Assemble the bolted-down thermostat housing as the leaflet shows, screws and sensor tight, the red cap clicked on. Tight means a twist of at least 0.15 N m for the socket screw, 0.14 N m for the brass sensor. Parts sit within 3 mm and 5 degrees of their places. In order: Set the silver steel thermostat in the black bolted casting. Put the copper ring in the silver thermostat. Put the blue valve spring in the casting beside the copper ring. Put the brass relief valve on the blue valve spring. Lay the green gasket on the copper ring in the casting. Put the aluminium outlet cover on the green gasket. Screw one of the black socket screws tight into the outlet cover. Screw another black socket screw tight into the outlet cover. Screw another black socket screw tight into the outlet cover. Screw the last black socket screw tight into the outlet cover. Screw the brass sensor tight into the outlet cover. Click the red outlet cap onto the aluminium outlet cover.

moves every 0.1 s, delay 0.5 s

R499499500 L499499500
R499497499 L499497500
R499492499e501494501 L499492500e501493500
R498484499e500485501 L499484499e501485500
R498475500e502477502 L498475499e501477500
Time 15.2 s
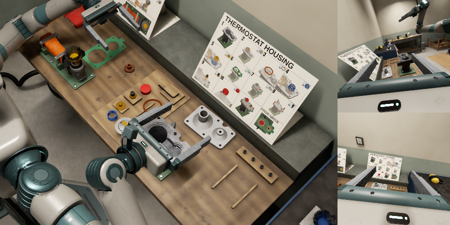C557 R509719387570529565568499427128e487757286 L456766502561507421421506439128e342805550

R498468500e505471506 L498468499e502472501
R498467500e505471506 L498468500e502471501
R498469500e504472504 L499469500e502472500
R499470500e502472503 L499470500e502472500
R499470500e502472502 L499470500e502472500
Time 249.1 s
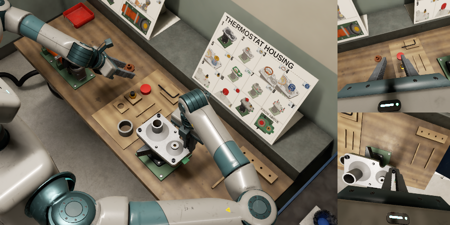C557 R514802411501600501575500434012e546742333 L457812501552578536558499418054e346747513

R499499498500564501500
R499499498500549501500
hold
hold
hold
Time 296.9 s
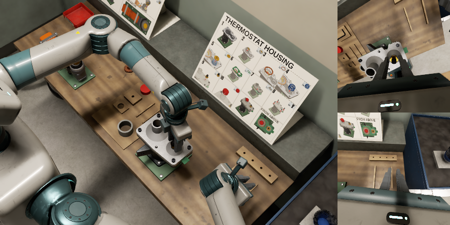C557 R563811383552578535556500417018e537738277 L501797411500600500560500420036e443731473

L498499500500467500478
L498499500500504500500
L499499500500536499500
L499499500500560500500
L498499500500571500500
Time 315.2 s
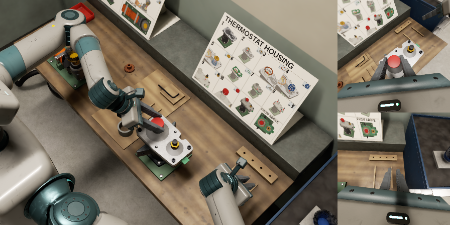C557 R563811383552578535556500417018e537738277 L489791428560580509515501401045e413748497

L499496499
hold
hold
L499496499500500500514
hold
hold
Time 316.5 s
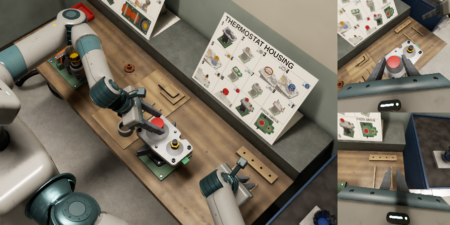C557 R563811383552578535556500417018e537738277 L490790427558581509515501401058e414747497

L467502567500487499500
L466511569500486499500e432505524
L466515568501486498500e432507519
L467519567501485498500e432509515
L467523566501485499500e434511511
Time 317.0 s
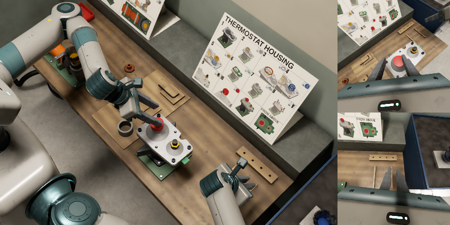C557 R563811383552578535556500417018e537738277 L487784434558580512519501402058e409742501

L467527566501485499500e436511507
L468530565501486499500
L468532563501487499500
L469534560501488499500
L472534554501491499500
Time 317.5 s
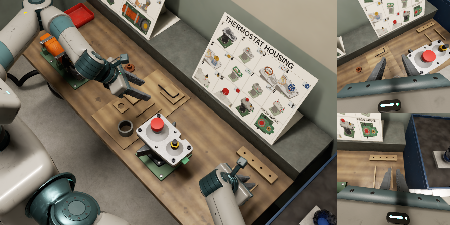C557 R563811383552578535556500417018e537738277 L474789464557579524539500408058e377744512

L476532546501494499500e457506496
L482527534
L487522523
L492514512
L496507505
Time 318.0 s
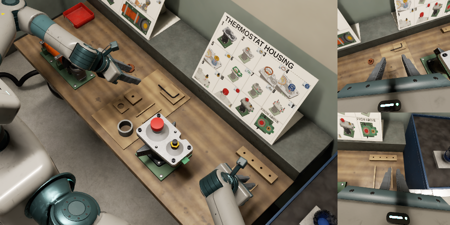C557 R563811383552578535556500417018e537738277 L462801489552578534555500416058e354749513

hold
hold
L499499500
hold
hold
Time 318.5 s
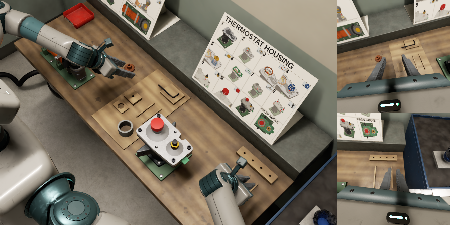C557 R563811383552578535556500417018e537738277 L457810501551578536558500418058e345750512

hold
hold
hold
hold
hold
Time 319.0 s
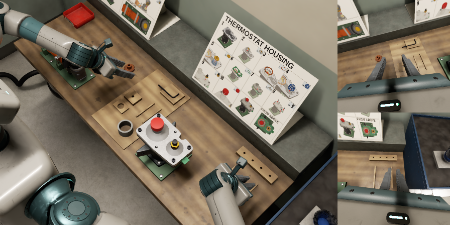C557 R563811383552578535556500417018e537738277 L457811501551578537558500418058e345751512

hold
hold
hold
hold
hold
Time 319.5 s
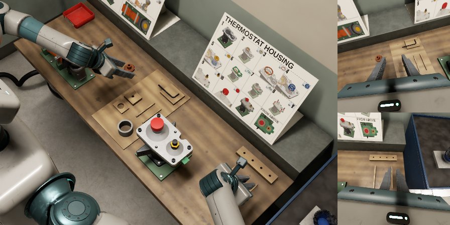C557 R563811383552578535556500417018e537738277 L457811501551578537558500418058e345751512

done
